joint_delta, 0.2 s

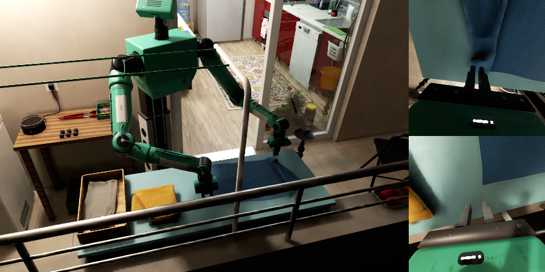R joints 52 26 -76 76 56 -72 -104, 637 -139 882, 10 6 -99, 44 89 9, 26. L joints 18 30 -12 77 32 -91 -20, 566 435 852, -1 0 -100, -41 -91 0, 9. Torso joints 843. Base. Camera 1461 -797 2013, -65 50 -58, 61 80 1

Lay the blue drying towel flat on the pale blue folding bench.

L500500500489500509495503 B500500500
